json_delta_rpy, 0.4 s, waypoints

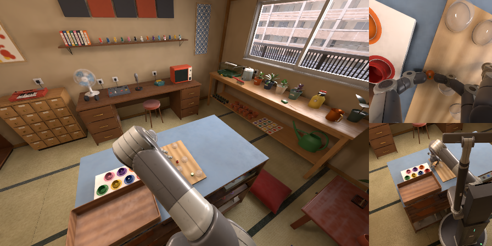R 631 188 29, 2 -3 -100, 50 -86 4, 14, tips 0 -20 158, 30 120 161, 0 17 160, -30 116 164. Base. Camera 24 135 854, 77 -20 -61, -25 -97 0

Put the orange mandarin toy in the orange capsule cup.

{"arm": {"position": {"x": 0.1, "y": 0.1, "z": 3.9}, "grip": 0.00, "thumb": {"thumb_x": 0.0, "thumb_y": 2.4, "thumb_z": -0.7}, "index": {"index_x": 0.0, "index_y": -3.0, "index_z": 2.3}, "middle": {"middle_x": 0.0, "middle_y": -2.7, "middle_z": -0.6}, "ring": {"ring_x": 0.0, "ring_y": 3.8, "ring_z": -3.4}}}
